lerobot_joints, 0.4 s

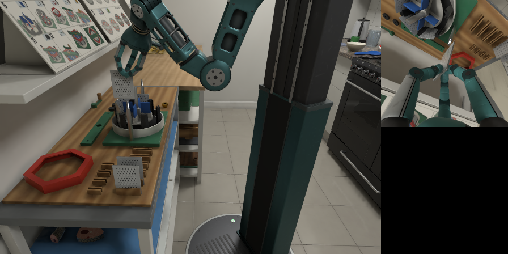R joints 25 10 131 -45 -109 -109, 396 -234 299, 38 -21 -90, 43 90 -4, 0, tips 0 -11 152, 6 3 152, -6 3 151. Torso joints 836. Base. Camera 525 600 527, -35 -81 -47, -92 40 0
{"j1.pos": 24.9, "j2.pos": 10.4, "j3.pos": 131.3, "j4.pos": -45.0, "j5.pos": -108.8, "j6.pos": -108.6, "grip.pos": 0, "thumb_x.pos": 0.0, "thumb_y.pos": -11.4, "thumb_z.pos": 152.2, "index_x.pos": 5.8, "index_y.pos": 3.3, "index_z.pos": 151.8, "middle_x.pos": -5.5, "middle_y.pos": 3.2, "middle_z.pos": 151.2, "t1.pos": 836.4, "forward.pos": 0.0, "left.pos": 0.0, "turn_left.pos": 0.0}

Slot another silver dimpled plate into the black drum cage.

{"j1.pos": 29.6, "j2.pos": 7.3, "j3.pos": 127.9, "j4.pos": -41.4, "j5.pos": -102.0, "j6.pos": -107.1, "grip.pos": 12, "thumb_x.pos": 0.0, "thumb_y.pos": 10.5, "thumb_z.pos": 139.5, "index_x.pos": -17.2, "index_y.pos": -9.7, "index_z.pos": 132.9, "middle_x.pos": 18.9, "middle_y.pos": -10.3, "middle_z.pos": 132.3, "t1.pos": 836.4, "forward.pos": 0.0, "left.pos": 0.0, "turn_left.pos": 0.0}
